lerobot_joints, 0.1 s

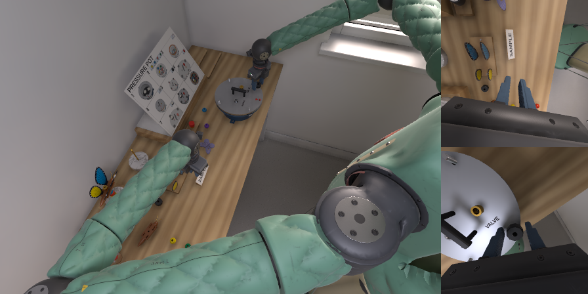R joints 85 42 -111 100 -99 67 54, 758 -192 117, 0 0 -100, 12 -99 0, 44. L joints 85 70 -110 131 72 -72 -8, 538 328 180, 0 0 -100, -95 -31 0, 18. Torso joints 834. Base. Camera 126 475 1073, 42 -28 -86, -61 -79 -4
{"right_j1.pos": 84.9, "right_j2.pos": 41.7, "right_j3.pos": -110.8, "right_j4.pos": 100.2, "right_j5.pos": -99.1, "right_j6.pos": 66.6, "right_j7.pos": 54.2, "right_grip.pos": 40, "left_j1.pos": 85.0, "left_j2.pos": 69.8, "left_j3.pos": -109.8, "left_j4.pos": 130.8, "left_j5.pos": 71.6, "left_j6.pos": -72.5, "left_j7.pos": -7.9, "left_grip.pos": 16, "t1.pos": 833.8, "forward.pos": 0.0, "left.pos": 0.0, "turn_left.pos": 0.0}

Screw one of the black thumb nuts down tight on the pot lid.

{"right_j1.pos": 85.4, "right_j2.pos": 41.4, "right_j3.pos": -111.6, "right_j4.pos": 100.1, "right_j5.pos": -98.7, "right_j6.pos": 66.1, "right_j7.pos": 27.0, "right_grip.pos": 41, "left_j1.pos": 84.9, "left_j2.pos": 69.8, "left_j3.pos": -109.9, "left_j4.pos": 130.7, "left_j5.pos": 71.5, "left_j6.pos": -72.4, "left_j7.pos": -7.9, "left_grip.pos": 16, "t1.pos": 834.3, "forward.pos": 0.0, "left.pos": 0.0, "turn_left.pos": 0.0}
